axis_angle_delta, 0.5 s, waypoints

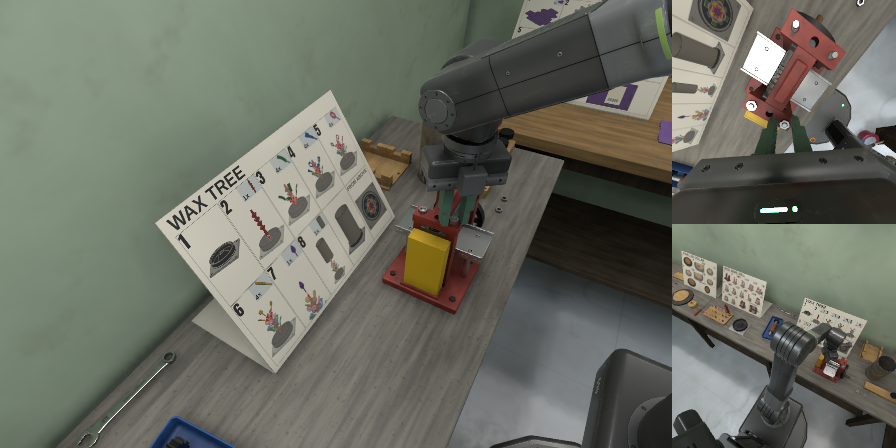R 444 -131 180, 0 0 -100, -80 -60 0, 20. Camera 326 355 626, 42 -59 -69, -84 -54 -5

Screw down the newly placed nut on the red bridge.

position: 0.0 0.0 0.0; rotation: 0.00 -0.03 -1.00 12.2; gripper: 0.6
